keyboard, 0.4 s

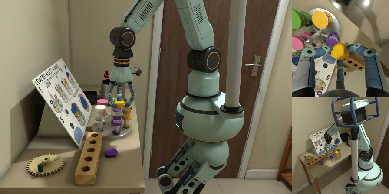R -80 328 854, 0 100 -1, 19 -1 -98, 43, tips 0 -30 146, 26 15 146, -25 14 146. Base. Camera 1292, 2 33 94, 100 -7 0

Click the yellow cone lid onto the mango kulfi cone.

> d3 r12 w67 e8 x15
